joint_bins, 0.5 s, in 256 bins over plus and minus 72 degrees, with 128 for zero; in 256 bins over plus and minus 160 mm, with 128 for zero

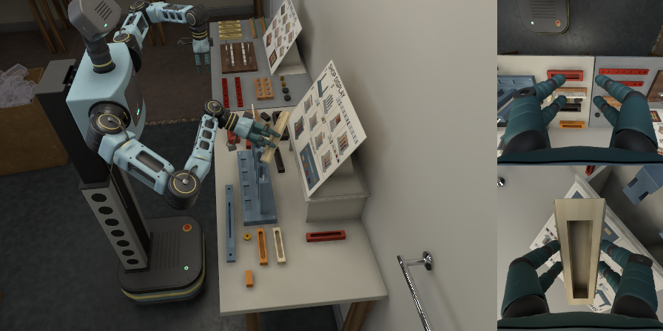R joints 61 38 -73 120 2 -98 -58, 561 -152 307, 87 -28 -41, -12 68 -72, 51, tips 19 -33 130, 19 34 131, -19 34 131, -19 -33 131. L joints 98 89 -84 131 99 -100 -47, 340 334 310, 0 0 -100, 0 100 0, 40, tips 19 28 131, 19 -28 131, -19 -29 131, -19 29 131. Torso joints 778. Base. Camera 430 -1070 1180, 4 68 -73, 99 -9 -4

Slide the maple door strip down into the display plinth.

128 127 128 128 128 127 128 83 128 128 128 128 128 128 128 128 128 128 128 128 128 130 128 128 128 128 127 91 128 128 128 128 128 128 128 128 128 128 128 128 128 121 143 128
